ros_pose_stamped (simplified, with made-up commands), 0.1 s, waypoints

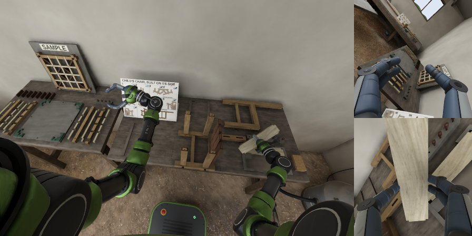R 579 -426 932, 69 -10 -72, -57 -69 -45, 53, tips 0 -35 144, 12 36 146, -12 36 146. L 566 418 1212, -18 97 -16, 69 24 68, 51, tips 0 35 145, 12 -34 146, -12 -34 146. Base. Head 8 55. Camera 105 9 1770, 56 8 -82, 14 -99 0
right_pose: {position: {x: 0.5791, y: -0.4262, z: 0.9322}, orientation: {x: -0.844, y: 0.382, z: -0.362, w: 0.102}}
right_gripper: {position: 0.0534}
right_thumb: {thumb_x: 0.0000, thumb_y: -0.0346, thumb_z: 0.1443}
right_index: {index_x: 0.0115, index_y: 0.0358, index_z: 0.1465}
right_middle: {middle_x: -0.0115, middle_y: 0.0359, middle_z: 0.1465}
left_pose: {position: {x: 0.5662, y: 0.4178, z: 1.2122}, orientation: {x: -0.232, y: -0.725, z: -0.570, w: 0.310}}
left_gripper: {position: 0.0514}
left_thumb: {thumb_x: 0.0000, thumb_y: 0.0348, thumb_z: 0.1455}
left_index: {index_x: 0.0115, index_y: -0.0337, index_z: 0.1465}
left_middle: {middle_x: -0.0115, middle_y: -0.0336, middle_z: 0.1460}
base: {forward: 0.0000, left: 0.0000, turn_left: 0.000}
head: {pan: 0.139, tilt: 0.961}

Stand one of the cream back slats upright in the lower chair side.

right_pose: {position: {x: 0.5929, y: -0.4013, z: 0.9445}, orientation: {x: -0.836, y: 0.312, z: -0.439, w: 0.103}}
right_gripper: {position: 0.0384}
right_thumb: {thumb_x: 0.0000, thumb_y: -0.0029, thumb_z: 0.1335}
right_index: {index_x: 0.0115, index_y: 0.0086, index_z: 0.1395}
right_middle: {middle_x: -0.0115, middle_y: 0.0088, middle_z: 0.1395}
left_pose: {position: {x: 0.5665, y: 0.4180, z: 1.2120}, orientation: {x: -0.232, y: -0.725, z: -0.570, w: 0.310}}
left_gripper: {position: 0.0510}
left_index: {index_x: 0.0115, index_y: -0.0340, index_z: 0.1465}
left_middle: {middle_x: -0.0115, middle_y: -0.0339, middle_z: 0.1460}
base: {forward: 0.0002, left: 0.0002, turn_left: 0.000}
head: {pan: 0.135, tilt: 0.962}
